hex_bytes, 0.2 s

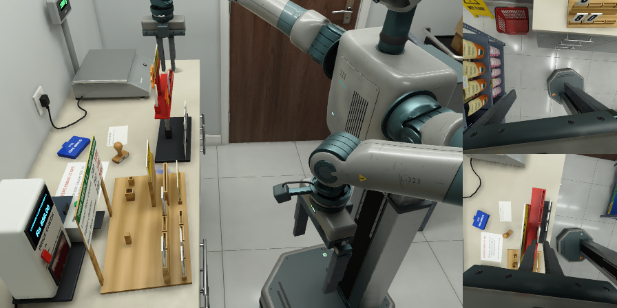R -203 603 1165, 0 100 3, 100 0 6, 20. L 171 653 457, 0 100 0, -27 0 96, 128. Base. Camera 937, 1 64 77, 100 -1 0

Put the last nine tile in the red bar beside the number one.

5E58A38407F67E97DCD837FC7FF7FF800800800000800800800
